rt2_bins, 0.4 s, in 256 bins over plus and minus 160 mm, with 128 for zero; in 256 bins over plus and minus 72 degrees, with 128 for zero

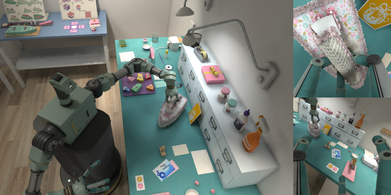R 401 -216 276, 57 82 -7, 81 -58 -12, 142, tips 0 -82 147, 71 41 147, -71 41 147. L 498 517 131, 22 -2 -97, 97 -5 22, 10, tips 0 19 145, 3 -6 140, -8 -10 143. Base. Camera 717 -453 1304, -27 59 -76, 90 44 3

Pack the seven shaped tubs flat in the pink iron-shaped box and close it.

0 128 128 128 128 128 128 0 128 128 128 128 128 128 128 128 128 125 112 160 125 126 134 242 128 127 127 129 128 129 127 130 127 128 128 128
